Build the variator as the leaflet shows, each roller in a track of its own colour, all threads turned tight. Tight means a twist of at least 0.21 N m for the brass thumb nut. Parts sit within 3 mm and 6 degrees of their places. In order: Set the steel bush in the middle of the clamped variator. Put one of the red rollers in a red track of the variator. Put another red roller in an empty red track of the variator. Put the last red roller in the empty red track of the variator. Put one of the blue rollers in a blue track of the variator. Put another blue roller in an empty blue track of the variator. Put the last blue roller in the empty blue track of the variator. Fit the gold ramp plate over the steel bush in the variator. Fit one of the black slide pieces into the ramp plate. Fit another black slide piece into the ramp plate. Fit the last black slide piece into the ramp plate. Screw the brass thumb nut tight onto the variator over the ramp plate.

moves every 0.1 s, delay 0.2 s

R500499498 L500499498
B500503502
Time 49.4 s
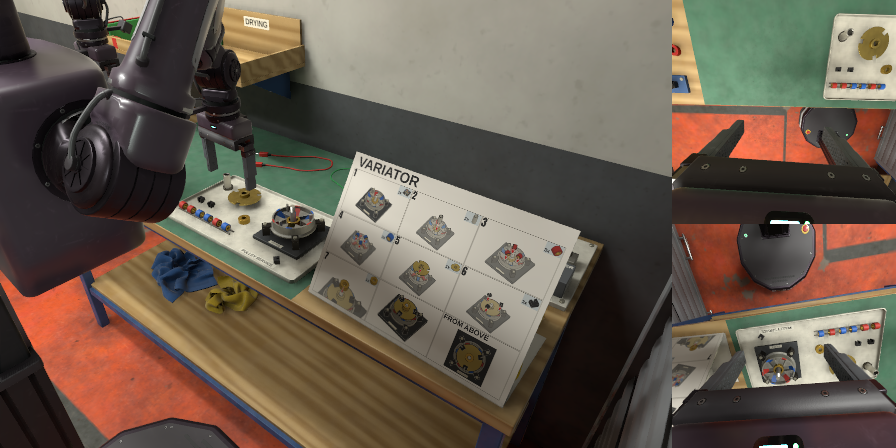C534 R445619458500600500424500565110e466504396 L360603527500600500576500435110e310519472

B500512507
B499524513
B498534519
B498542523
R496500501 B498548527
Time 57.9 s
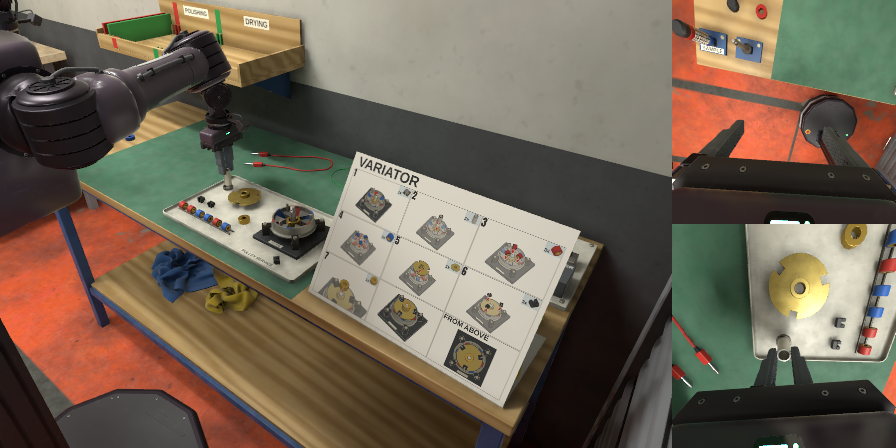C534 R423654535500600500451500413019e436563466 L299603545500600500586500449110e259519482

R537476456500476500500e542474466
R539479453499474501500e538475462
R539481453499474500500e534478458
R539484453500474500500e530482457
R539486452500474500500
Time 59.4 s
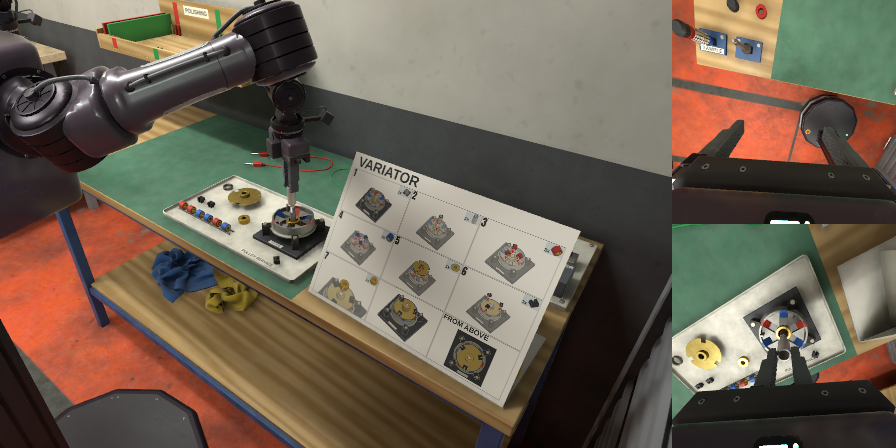C534 R473636479500600500549500413019e478542408 L299603545500600500586500449110e259519482

hold
hold
R500500500
hold
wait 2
R500502499
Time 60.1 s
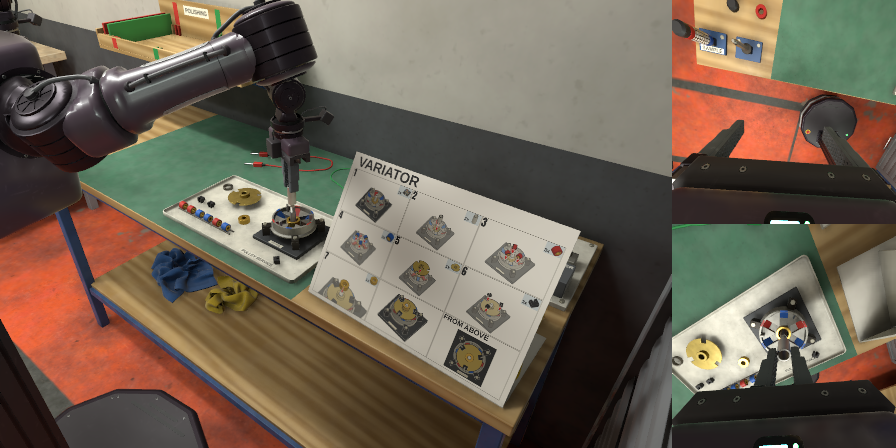C534 R473636479500600500548500412019e478542409 L299603545500600500586500449110e259519482

R500506499
R500509499
R500511499
R500516499
R500520499
R499521499e503516507
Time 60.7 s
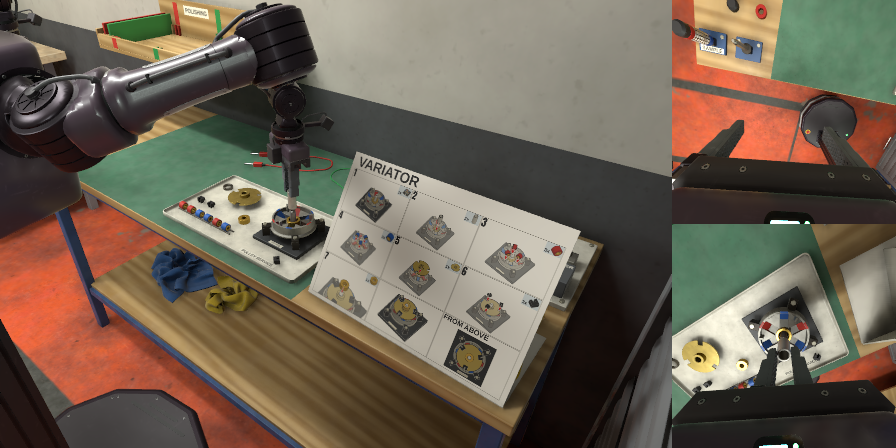C534 R473640479500600500548500412019e478544410 L299603545500600500586500449110e259519482

R500520499e503516506
R500520499
R500519499
R500514499
R500508499
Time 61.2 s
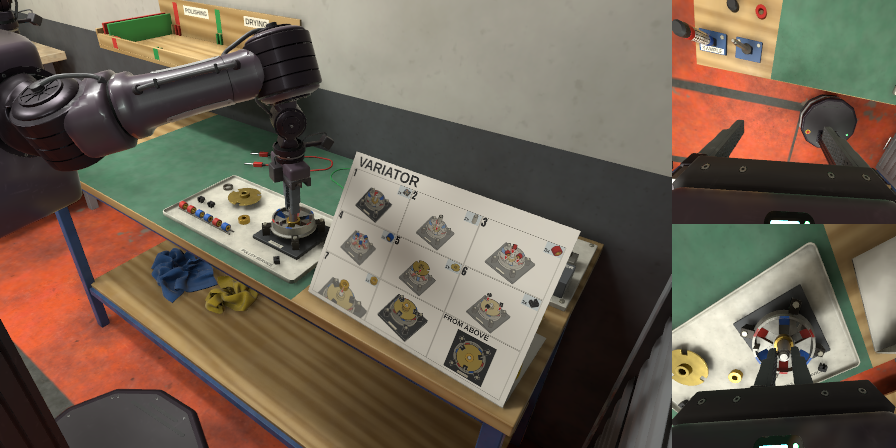C534 R473651479500600500548500412019e479550412 L299603545500600500586500449110e259518482

R499503499
hold
hold
R500499499500499500510
R500499499500499500506
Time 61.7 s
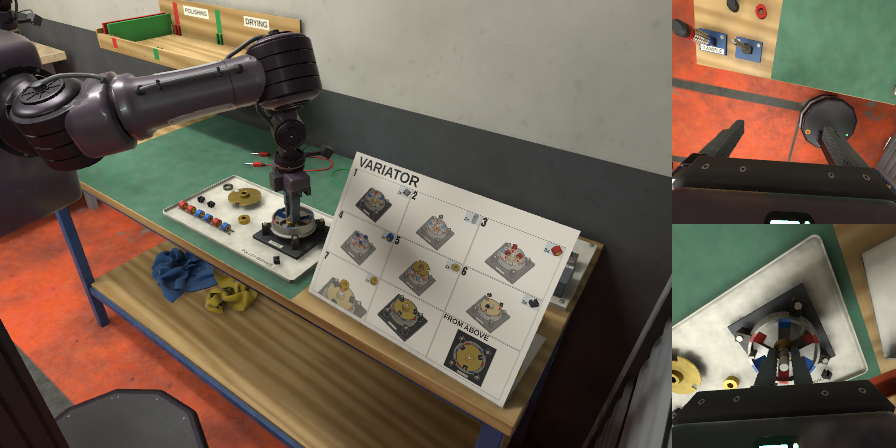C534 R473656479500600500548500412019e479552413 L299603545500600500586500449110e259519482

hold
hold
hold
hold
R500495499
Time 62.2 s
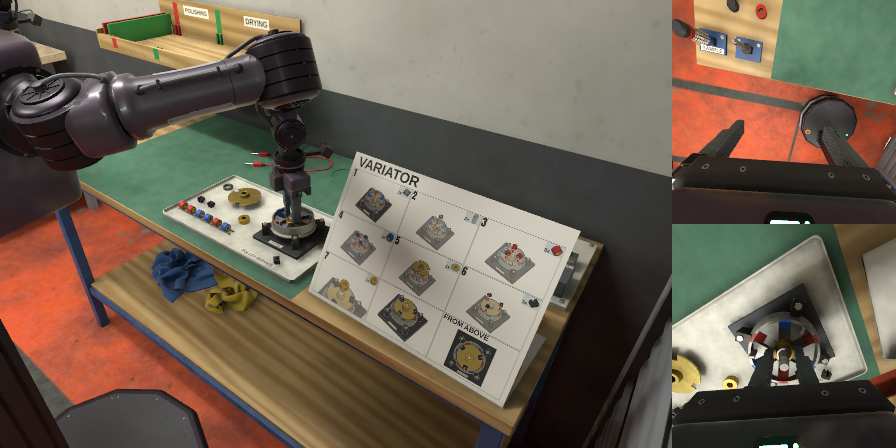C534 R473656479500600500549500413025e479552413 L299603545500600500586500449110e259518482

R500487499
R499479499
R499475498
R493477501
R481485505500498500500
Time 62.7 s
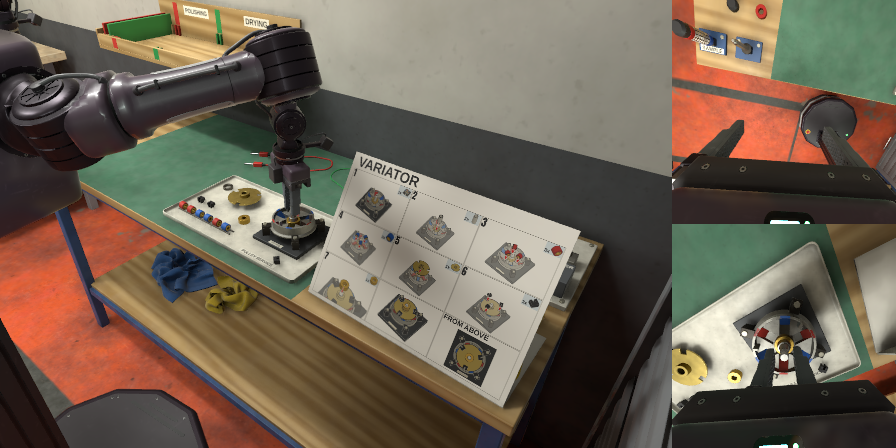C534 R473649479500600500549500413025e479550412 L299603545500600500586500449110e259518482

R467494511499495500504
R454501517499492500500e490494531
R445505519500490500500
R443508519500489500500
R443510519500489500500
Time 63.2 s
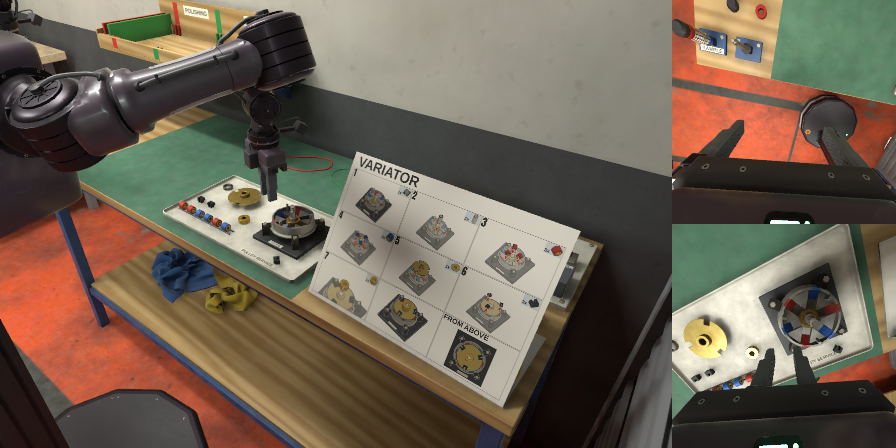C534 R456645485500600499557499418028e477547418 L299603545500600500586500449110e259519482

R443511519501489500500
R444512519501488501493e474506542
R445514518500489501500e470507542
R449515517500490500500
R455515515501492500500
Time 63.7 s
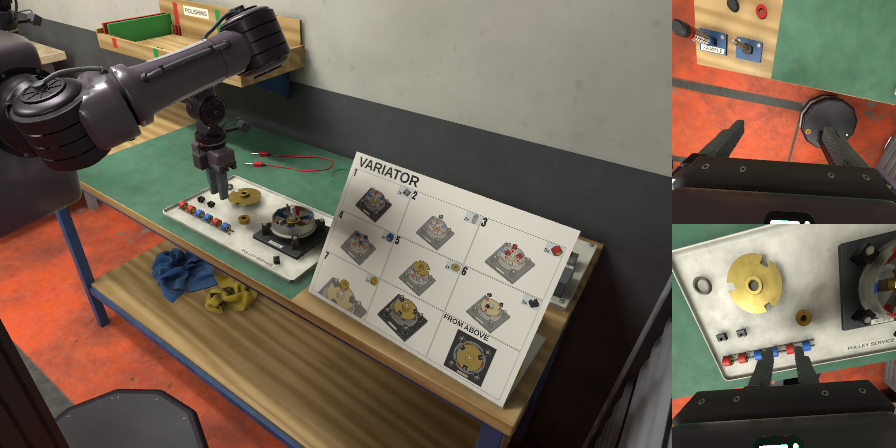C534 R425651496500600499573499432029e466549440 L299603545500600500586500449110e259519482

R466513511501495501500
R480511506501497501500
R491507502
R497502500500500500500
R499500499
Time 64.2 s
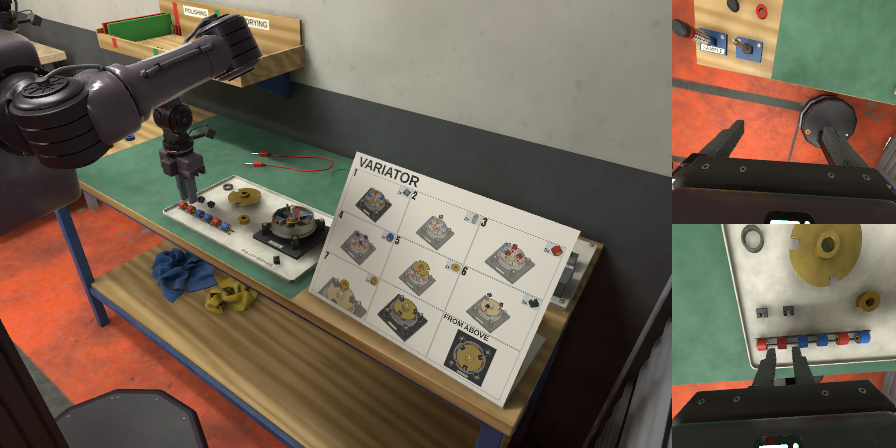C534 R405659503500600500580500441022e452555456 L299603545500600500586500449110e259518482

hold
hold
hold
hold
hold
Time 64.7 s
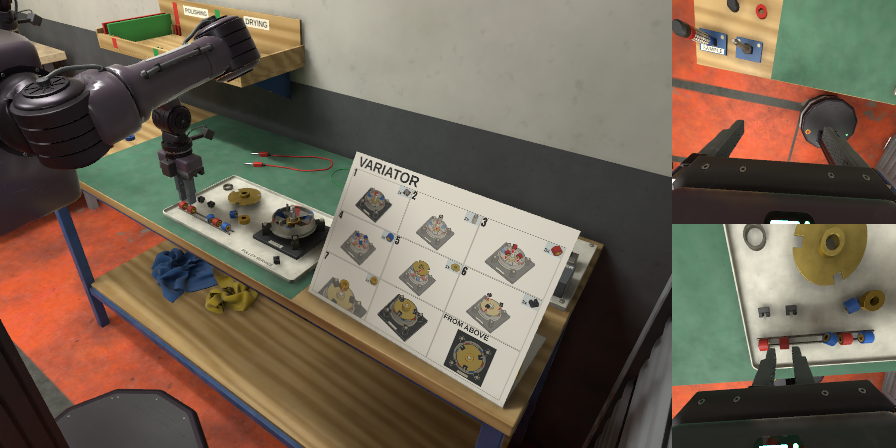C534 R405659503500600500580500440022e451555456 L299603545500600500586500449110e259518482

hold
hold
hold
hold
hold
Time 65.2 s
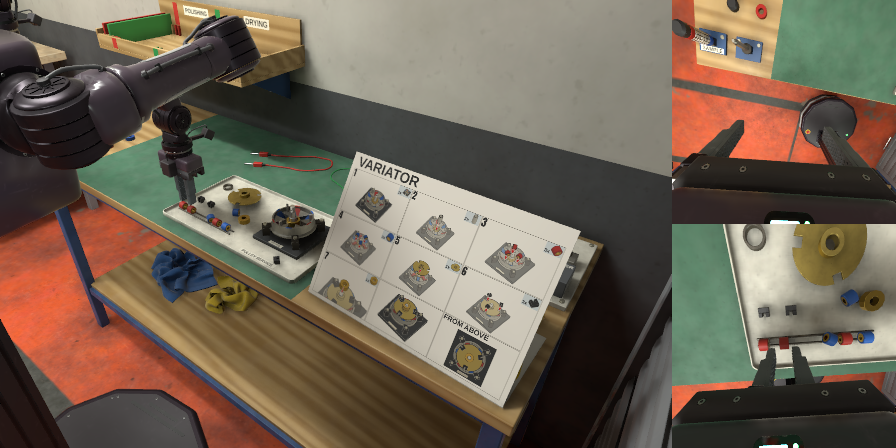C534 R405659503500600500580500440022e451555456 L299603545500600500586500449110e259518482

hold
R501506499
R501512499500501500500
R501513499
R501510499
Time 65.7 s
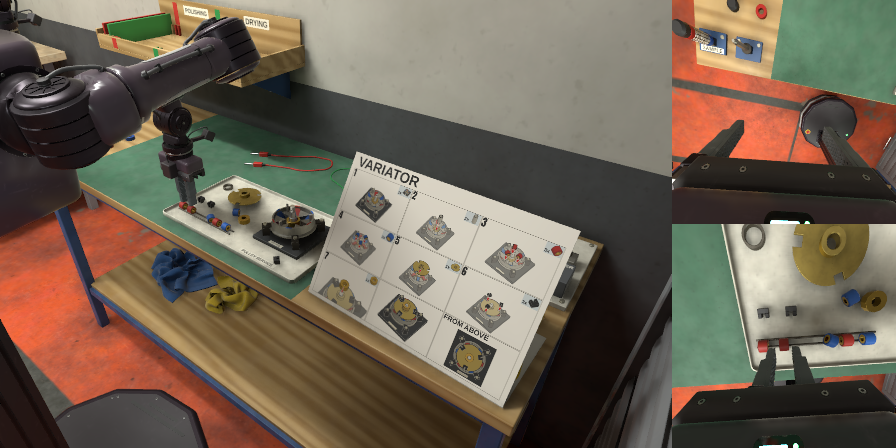C534 R405661503500600499580500440022e451556456 L299603545500600500586500449110e259518482

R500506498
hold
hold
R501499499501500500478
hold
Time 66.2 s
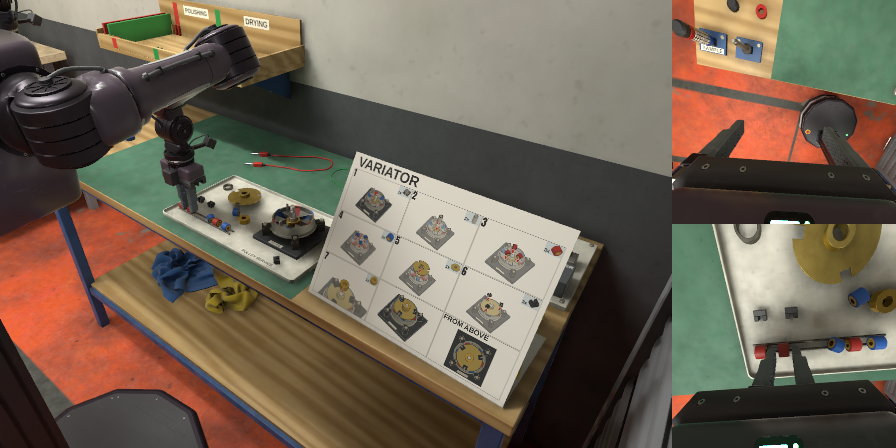C534 R405665503500600499580500440022e450559457 L299603545500600500586500449110e259518482

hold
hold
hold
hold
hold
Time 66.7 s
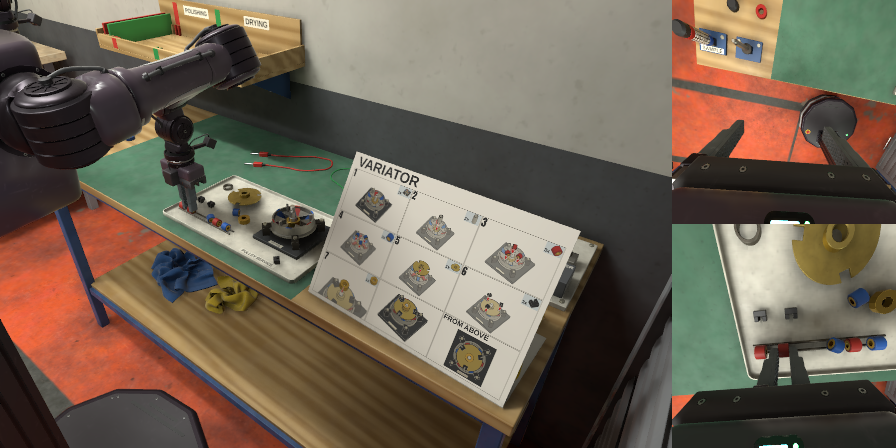C534 R405665503500600500580500440014e451559457 L299603545500600500586500449110e259518482

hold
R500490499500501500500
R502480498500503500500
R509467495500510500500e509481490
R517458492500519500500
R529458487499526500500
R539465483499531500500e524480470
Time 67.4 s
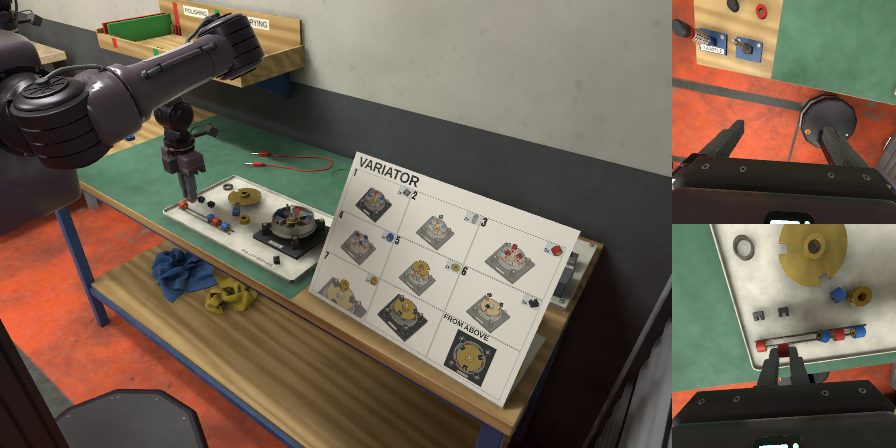C534 R408654502500600500572500431014e453554455 L299603545500600500586500449110e259518482

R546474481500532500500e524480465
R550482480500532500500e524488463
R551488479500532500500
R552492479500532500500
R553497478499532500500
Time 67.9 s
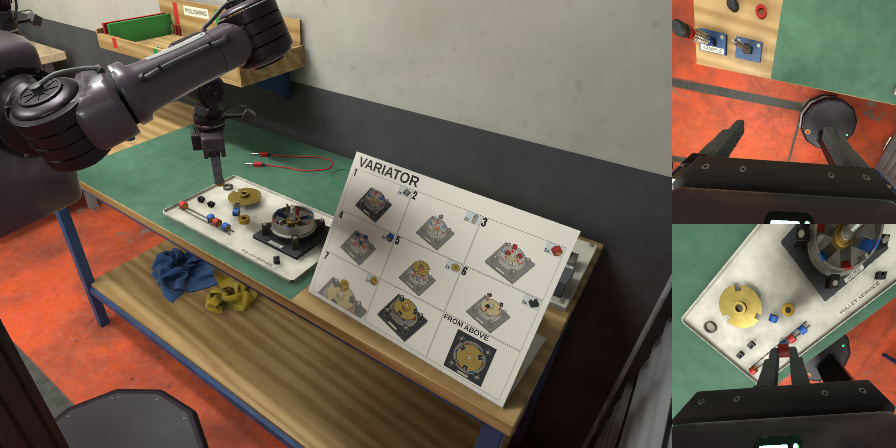C534 R431639493500600500521500402014e467544436 L299603545500600500586500449110e259519482

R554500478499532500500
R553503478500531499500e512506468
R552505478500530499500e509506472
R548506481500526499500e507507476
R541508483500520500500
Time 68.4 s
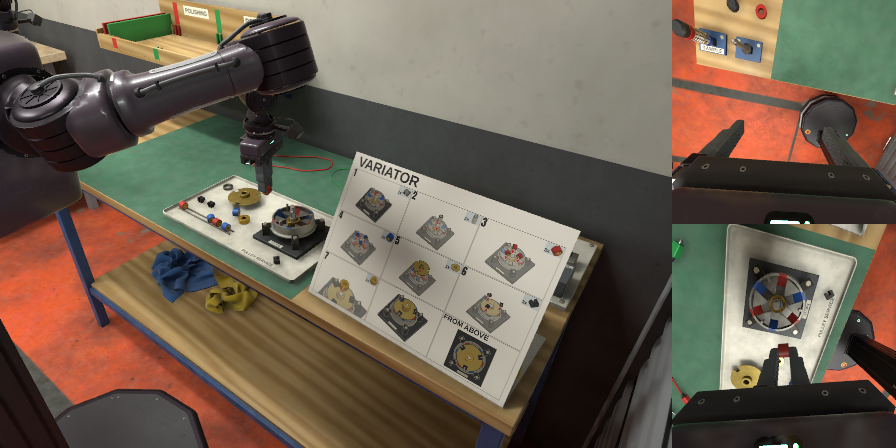C534 R461639482500600500461500408014e478548415 L299603545500600500586500449110e259519482

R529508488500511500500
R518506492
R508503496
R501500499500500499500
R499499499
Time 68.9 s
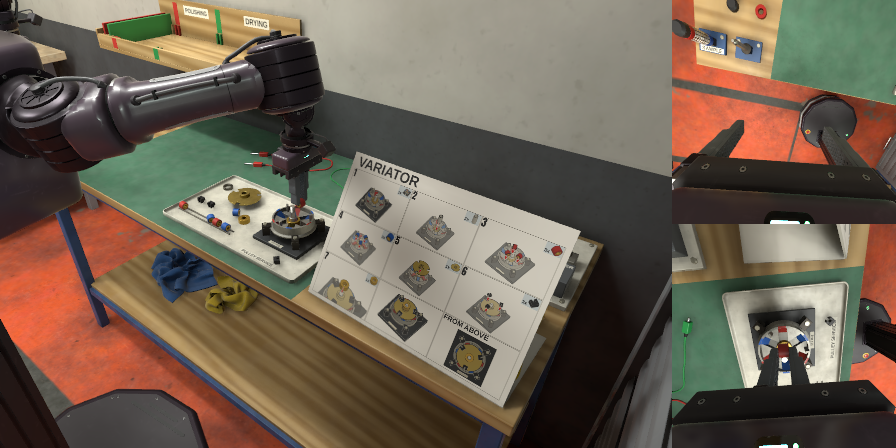C534 R478642476499600500440499420014e480551405 L299603545500600500586500449110e259519482

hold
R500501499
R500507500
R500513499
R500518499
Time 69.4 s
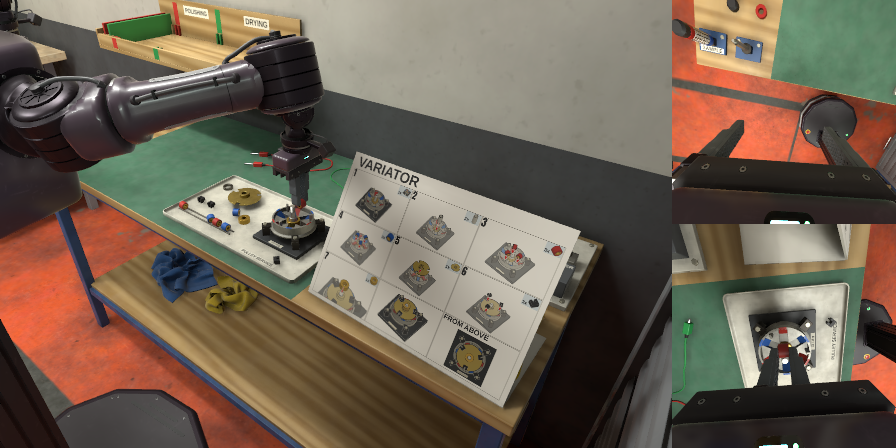C534 R478643476500600500440500420014e481551405 L299603545500600500586500449110e259519482

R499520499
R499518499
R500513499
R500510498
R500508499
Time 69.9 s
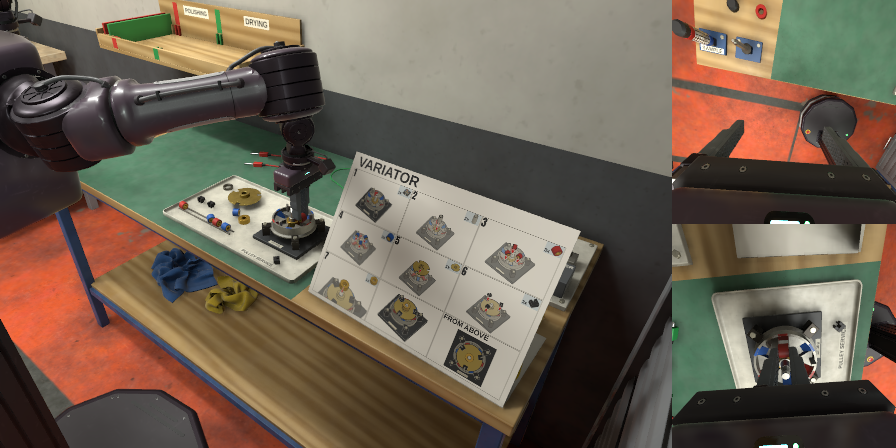C534 R478653476500600499440500420014e481555408 L299603545500600500586500449110e259519482

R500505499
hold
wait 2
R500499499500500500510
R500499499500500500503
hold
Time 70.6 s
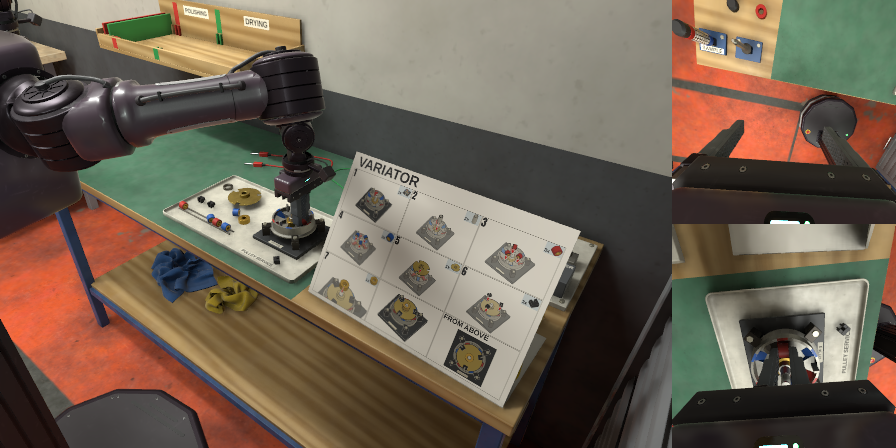C534 R478656476500600500440500420014e481557408 L299603545500600500586500449110e259519482

hold
hold
hold
R499494499
R499485499e499492500
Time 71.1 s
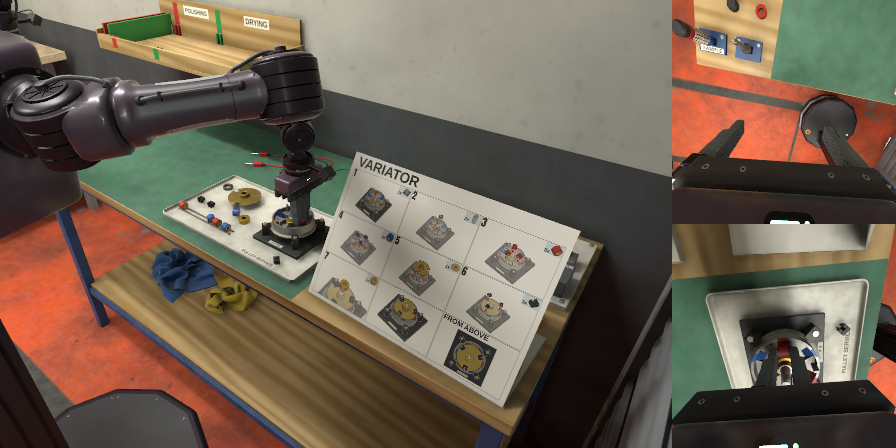C534 R478656476500600499440500420017e481557408 L299603545500600500586500449110e259519482

R499478499e499489498
R499475499e499490497
R491478502500497501500e498492503
R477486509500492501500e497493511
R463493515500484500505e495494522
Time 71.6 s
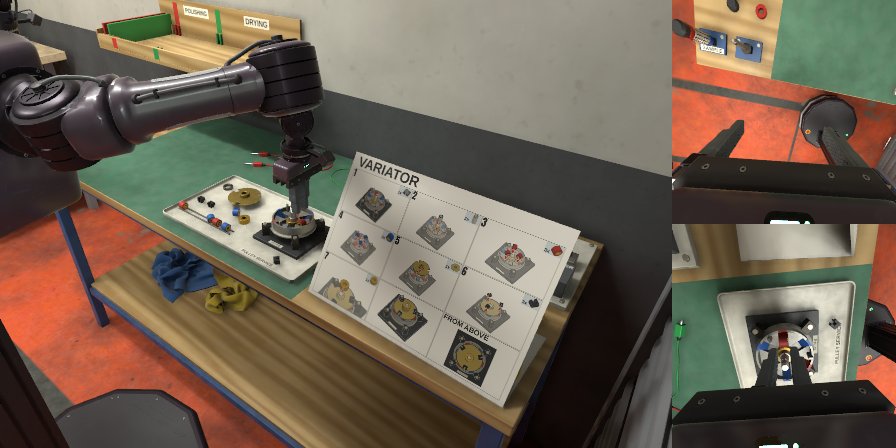C534 R477646476500600500440500420017e481553407 L299603545500600500586500449110e259519482

R452498519500474500500e492494531
R447502521500468500500e489495537
R446505521500466500500e486496540
R446506521501466500500e483497541
R446507520500466500500
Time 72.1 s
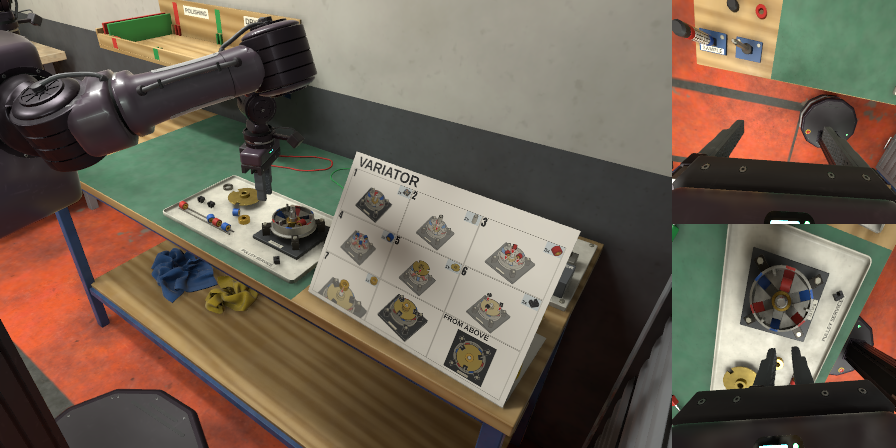C534 R454645486500600499480499402022e477549419 L299603545500600500586500449110e259519482

R447508521500466501500
R447509521500466501500
R447511521501466500500
R447512521501466500500e464501539
R451513519500469501500e462504536
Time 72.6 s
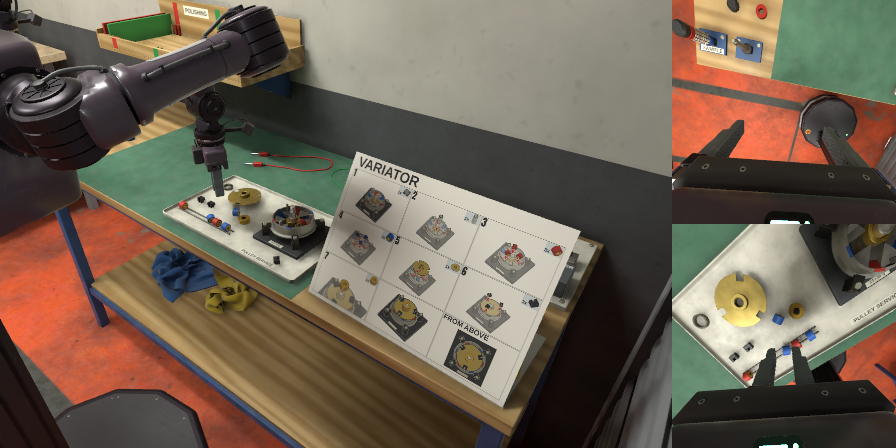C534 R424650498500600499544499410022e465549441 L299603545500600500586500449110e259518482

R456513517500475501500e465508530
R465514513501483501500e470509523
R479513507501492500500
R490509503501498500500
hold
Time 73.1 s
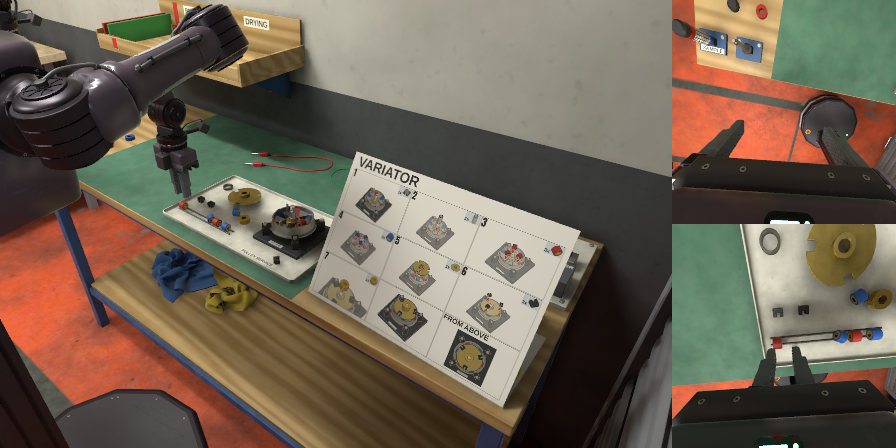C534 R400657507500600499580499440022e446552459 L299603545500600500586500449110e259519482

hold
hold
hold
R500506499
R501512499500501500500
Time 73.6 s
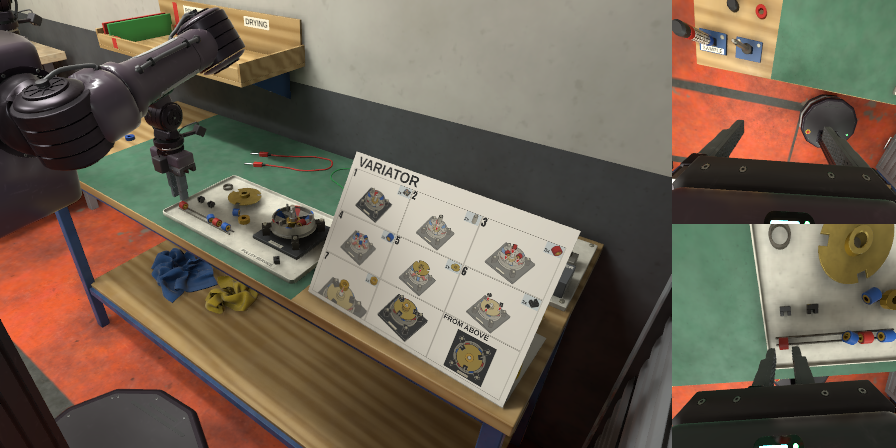C534 R399659508500600500580500440022e444553461 L299603545500600500586500449110e259519482

R501513498
R501510499
R500506499
hold
hold
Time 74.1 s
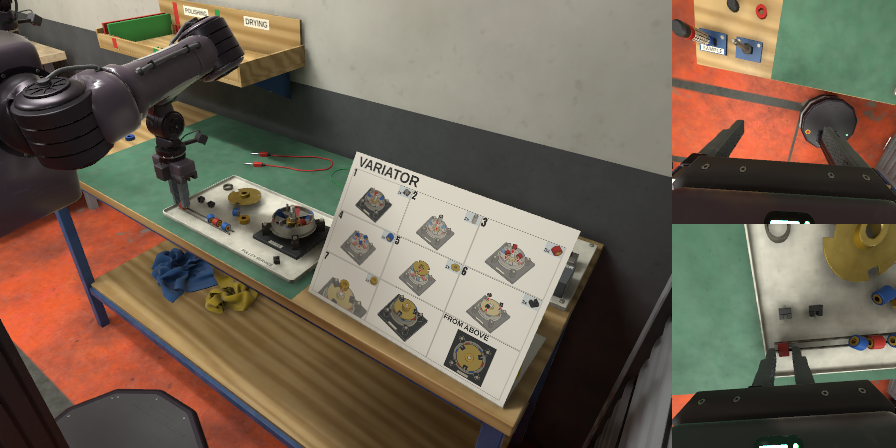C534 R399665508500600500580500440022e443557462 L299603545500600500586500449110e259519482

R501499498500500500478
hold
hold
R500499499
hold
hold
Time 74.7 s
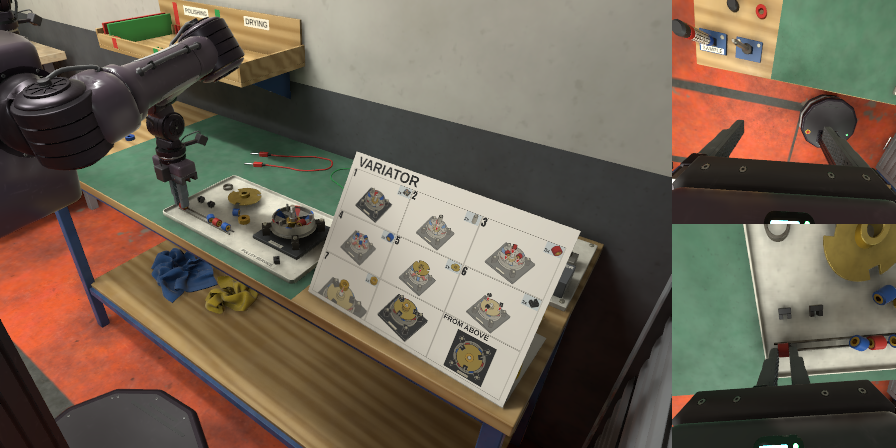C534 R399665508500600500580500440014e443557462 L299603545500600500586500449110e259519482

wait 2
R501490498
R505479497500499500500
R519470493500496500500
R534465488500492500500
R547467484500489501500
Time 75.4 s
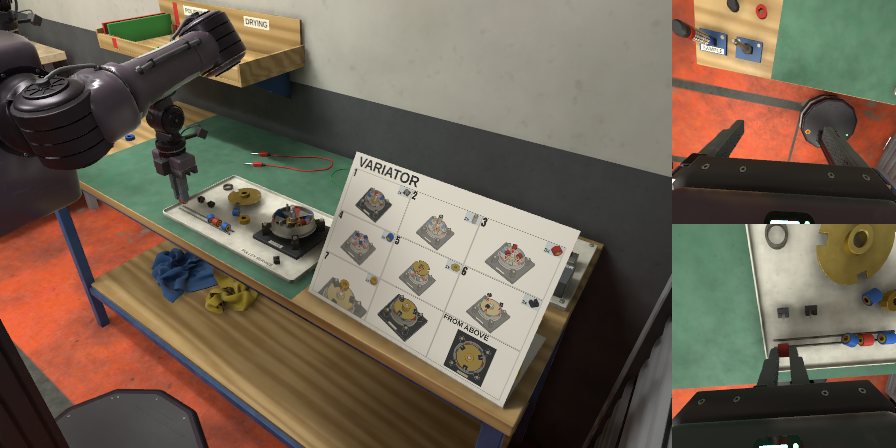C534 R400659507500600500581500441014e444554461 L299603545500600500586500449110e259519482

R554474482500488500500e530476466
R558480481500488500500e526479465
R559483480499487500500
R559486480500487500500
R560489480500488500500e523499464
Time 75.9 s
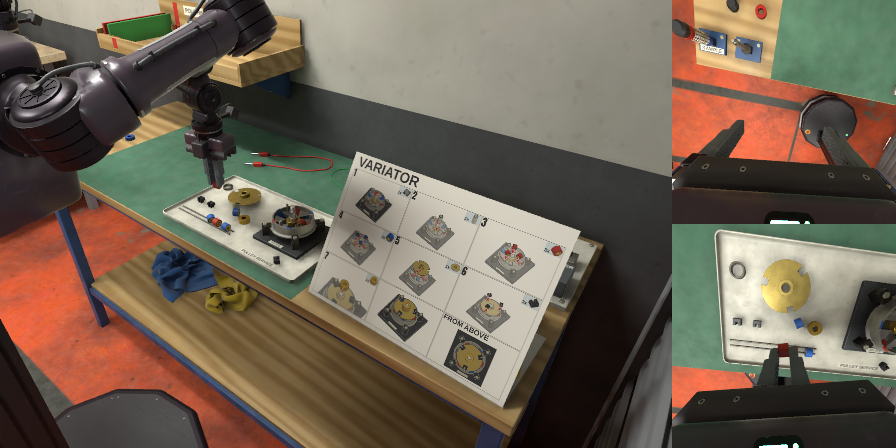C534 R428644499500600500591500459014e460541443 L299603545500600500586500449110e259519482

R561492480500488500500e522507465
R560495480500488499500e519511468
R555498481500489499500
R546502484500492500500
R532506489500495500500e506508491
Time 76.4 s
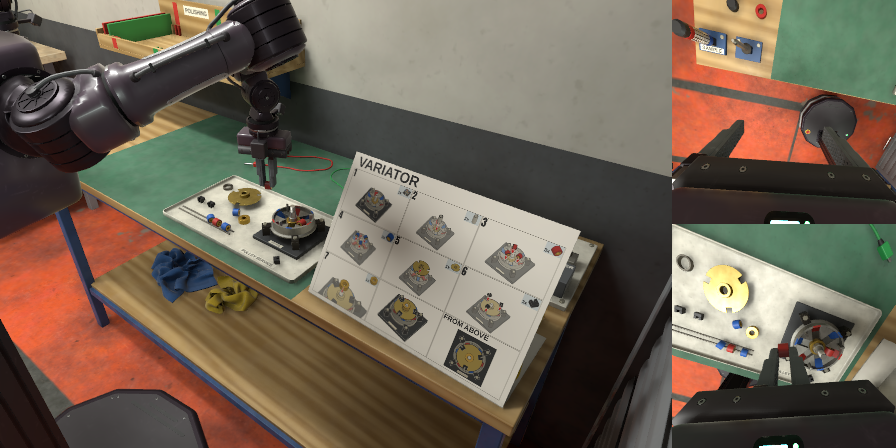C534 R461640489500600500598500481014e473541422 L299603545500600500586500449110e259519482

R518508494e505512497
R508505497e503509500
R501501498500500499500
hold
hold
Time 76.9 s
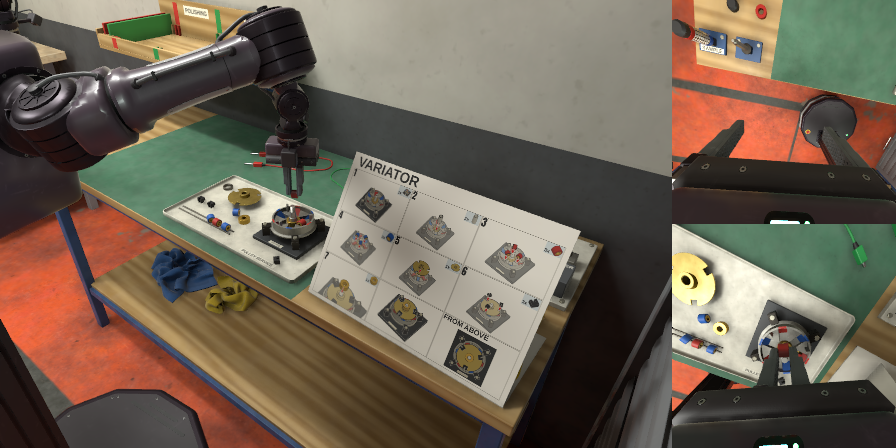C534 R474643485500600500599500488014e477545416 L299603545500600500586500449110e259519482

R499506499
R499514500
R500520500
R500521499
R500517498e502515504
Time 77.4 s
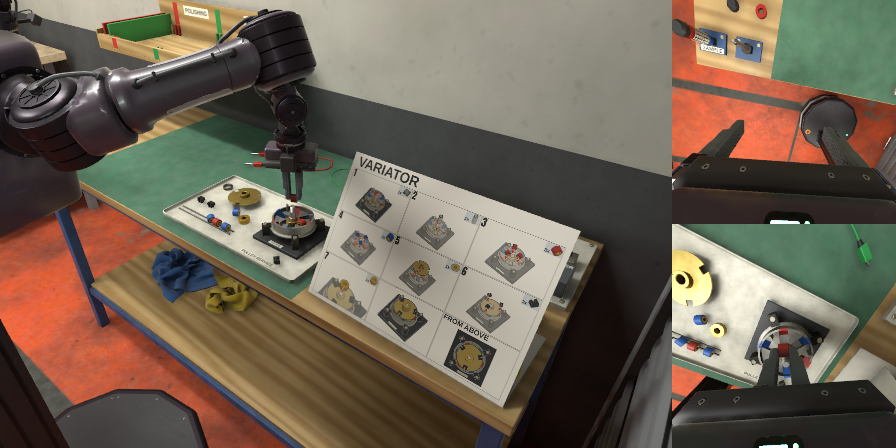C534 R474647485500600500599500488014e477547417 L299603545500600500586500449110e259519482

R500513498e502515503
R500510498e501510503
R500508499
R500505499
hold
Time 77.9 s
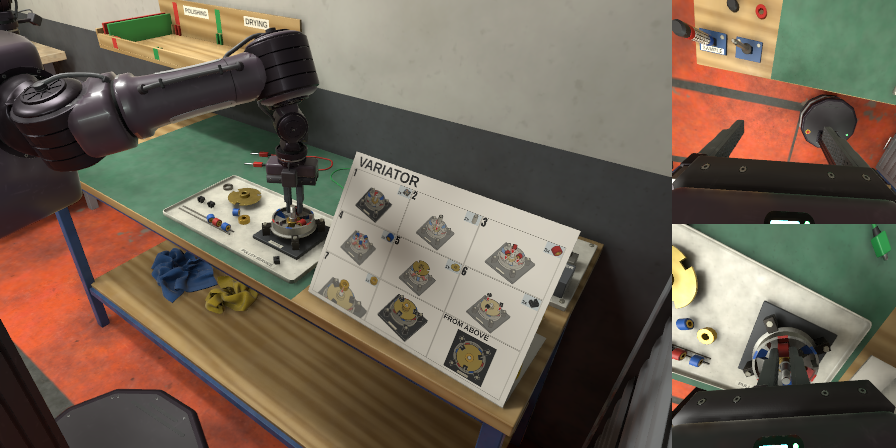C534 R474655485500600500599500488014e478553418 L299603545500600500586500449110e259519482

hold
hold
R499499499500500500510
R499499499500500500503
hold
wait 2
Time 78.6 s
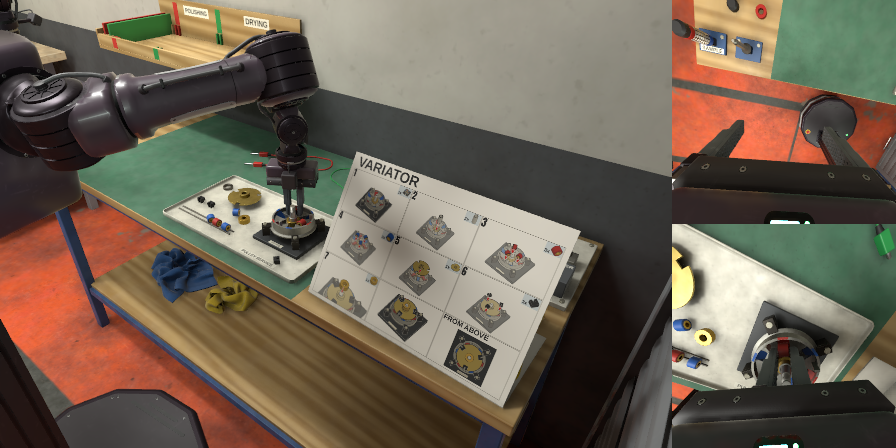C534 R474656485501600500599499488023e478553419 L299603545500600500586500449110e259519482

hold
R501495499
R501486499
R499478499
R498474499
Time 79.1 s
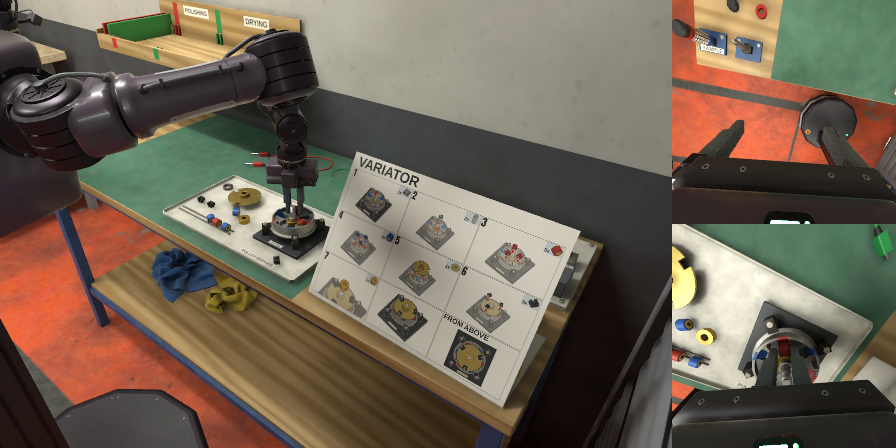C534 R474654485500600500599500488017e478553418 L299603545500600500586500449110e259519482

R490477499500503500505
R475487501500507500500
R460498504500511500500
R447507505500516500500
R440513505500520500500e492508527
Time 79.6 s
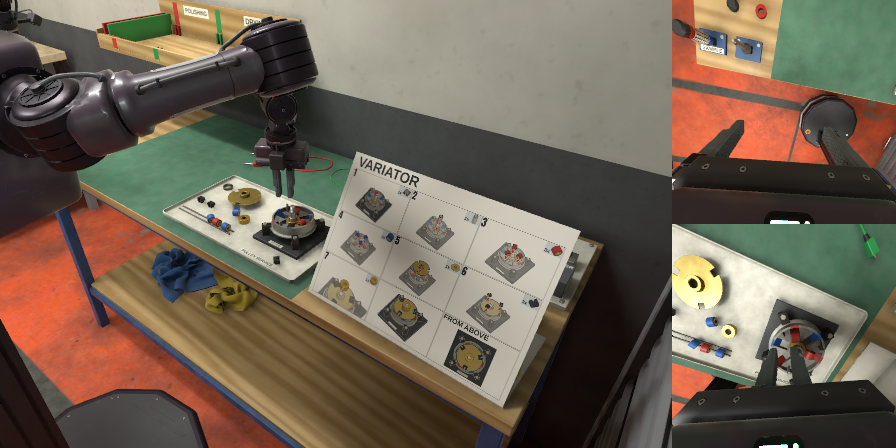C534 R466644486501600500598499480019e478549417 L299603545500600500586500449110e259519482

R439518505500520500500e489509532
R443520504500519501500
R450520504500517501500
R463518502500513500500
R477515501
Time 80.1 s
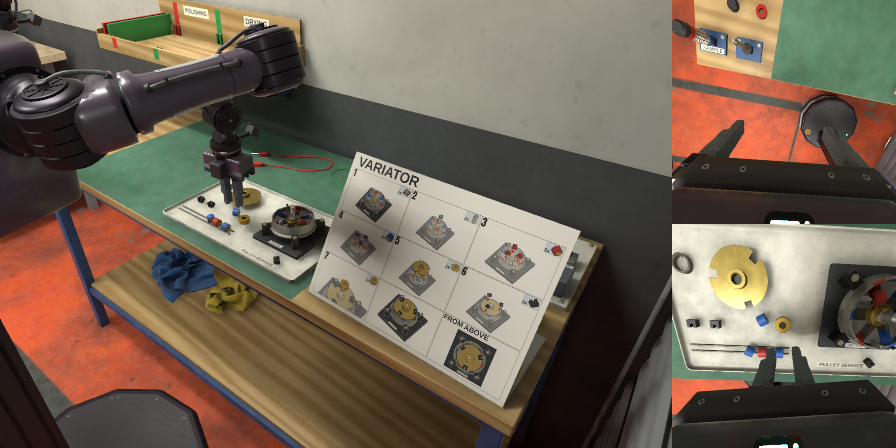C534 R434653489500600500585500448022e473554431 L299603545500600500586500449110e259519482

R489510500501502501500
hold
R500500498500500500500
hold
hold
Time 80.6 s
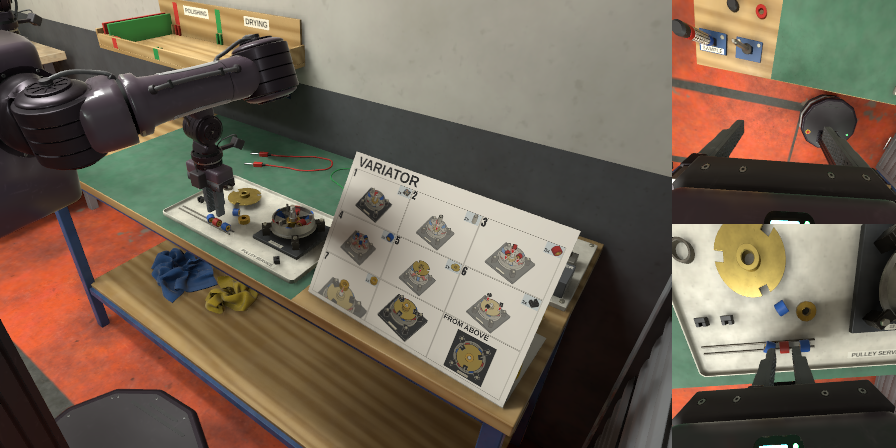C534 R425659490500600500580500440022e469559438 L299603545500600500586500449110e259519482

R501505499500501500500
R501511499
R501513499
R500511499
R500506498
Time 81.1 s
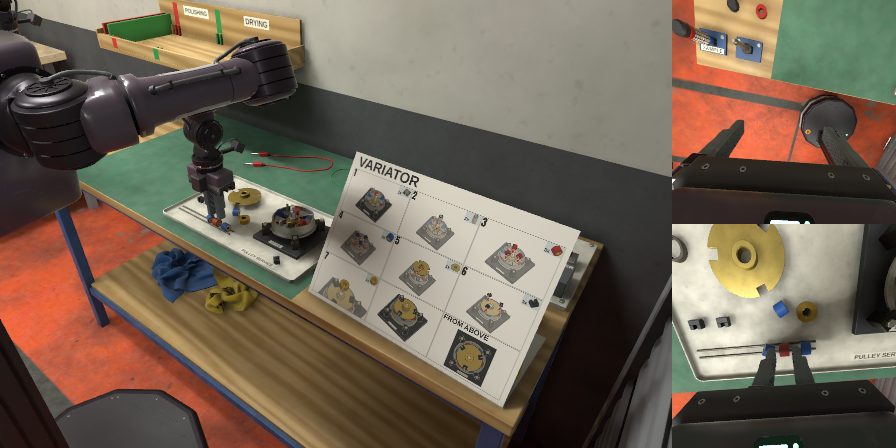C534 R426662490500600499580499440022e469561439 L299603545500600500586500449110e259519482

R501506498500500500479
hold
hold
hold
hold
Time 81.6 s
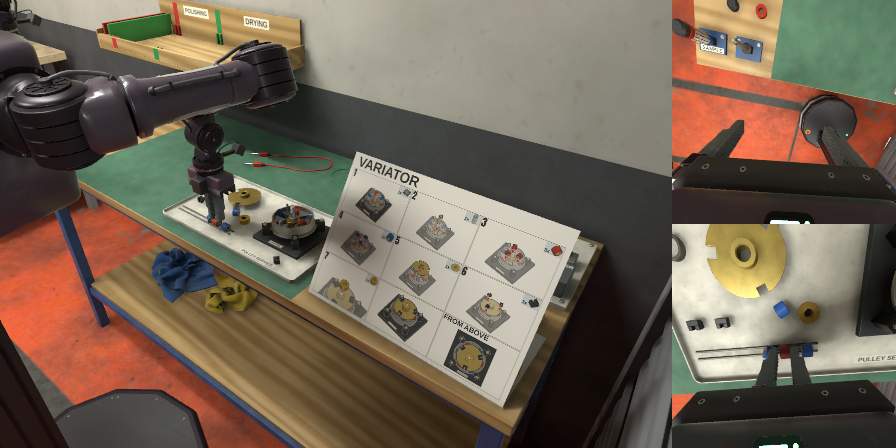C534 R426663490500600500580500440011e469562439 L299603545500600500586500449110e259519483

hold
hold
hold
R499502499
R499498499
R499492499
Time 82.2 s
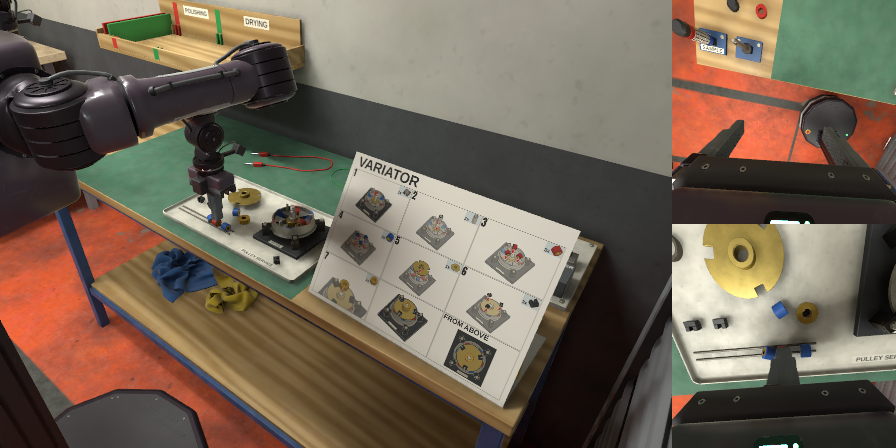C534 R426663490500600500580500440000e469562440 L299603545500600500586500449110e260519483

R500488499501501500527
R500488498
R500491498500500500500
R501494499
hold
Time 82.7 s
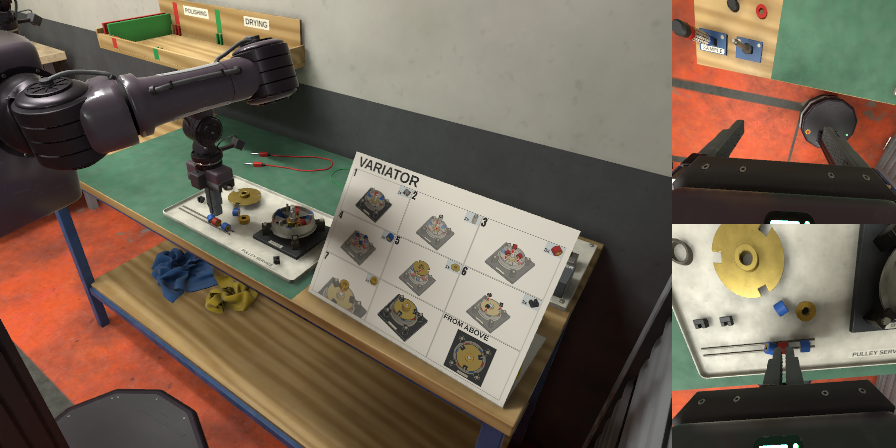C534 R425659490500600500579500439012e469560439 L299603545500600500586500449110e259519482

R500499499
hold
hold
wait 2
R499500500501492499500e498496503
R498500501502482499500
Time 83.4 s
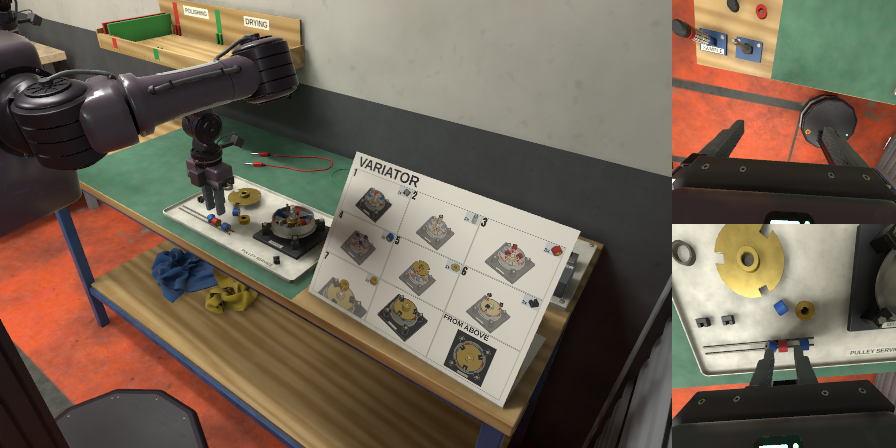C534 R425658490500600500580500439027e469559438 L299603545500600500586500449110e259519482

R497500503504473498500
R495500504506466498500
R494500505506462499500e499492500
R493500505506461500500e500492498
R493499504506464500500e502493495
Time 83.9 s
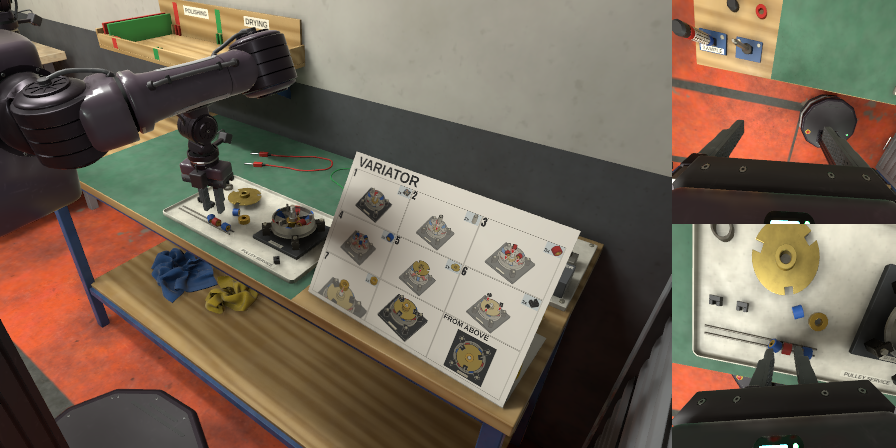C534 R424658492502600506597500474027e468557439 L299603545500600500586500449110e259518482

R495499503505470501500
R497500502503479501500
R498500501502488501500
R499500499501495501500
hold
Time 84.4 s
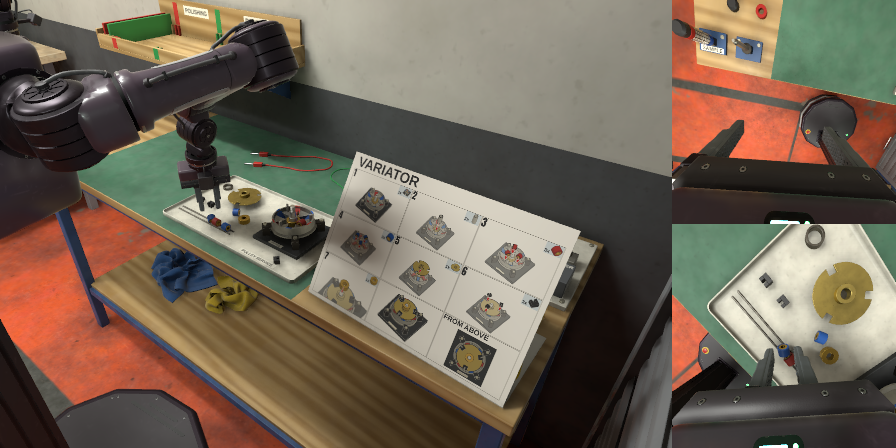C534 R421658494495599514594500534027e469553437 L299603545500600500586500449110e259519482

R500499498500500500500
hold
hold
R500500499
R500504499501500500500
R500512499502500500500
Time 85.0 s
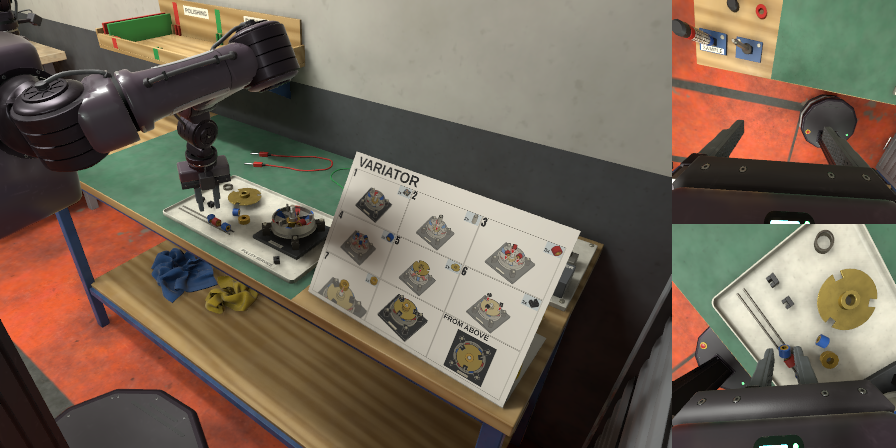C534 R420658494494599515592500538027e469553437 L299603545500600500586500449110e259519482

R501516498502501501500
R501516499
R501511499
R499505499
hold
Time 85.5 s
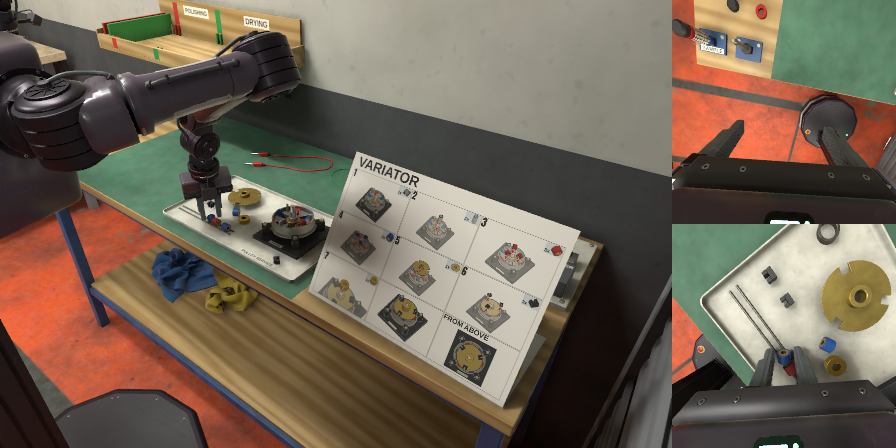C534 R421665494493598517593500537027e470557437 L299603545500600500586500449110e259519482

hold
R501499498500500500473
hold
hold
hold
hold
